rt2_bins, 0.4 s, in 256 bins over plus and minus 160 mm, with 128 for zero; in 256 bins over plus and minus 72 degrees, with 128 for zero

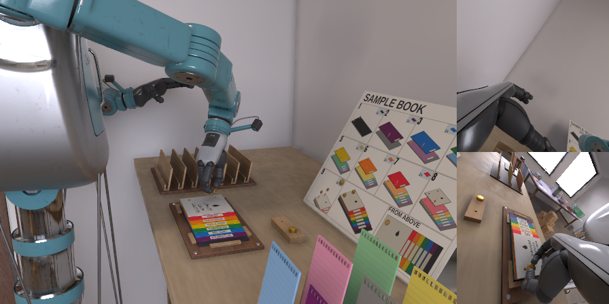R 375 -27 41, 1 0 -100, -66 -75 -1, 4, tips 18 33 106, 19 59 108, 6 45 63. L 347 293 241, 54 -84 -6, -80 -49 -34, 96, tips 15 12 123, 21 -106 124, 4 -106 125. Base. Camera 151 -943 384, 27 93 -25, 96 -28 -1

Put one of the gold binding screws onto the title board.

0 129 126 126 128 128 128 255 128 128 128 128 128 128 128 128 128 128 128 128 128 128 128 0 128 128 128 128 128 128 128 128 128 128 128 128
